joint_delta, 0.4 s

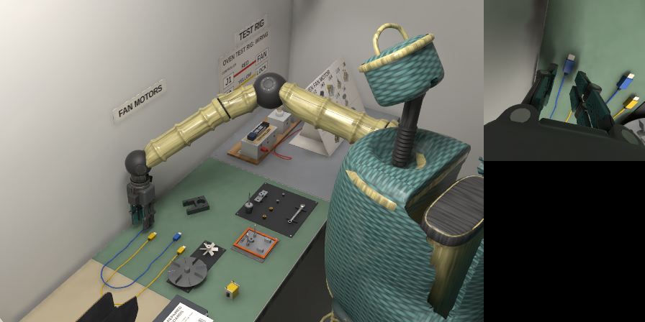R joints 103 -11 55 65 123 60 139, 771 311 47, -2 7 -100, -97 -26 0, 34. Torso joints 696. Base. Camera -414 1018 1276, 57 -57 -59, -70 -71 1

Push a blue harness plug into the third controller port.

R484498491495492488499500 B500500500
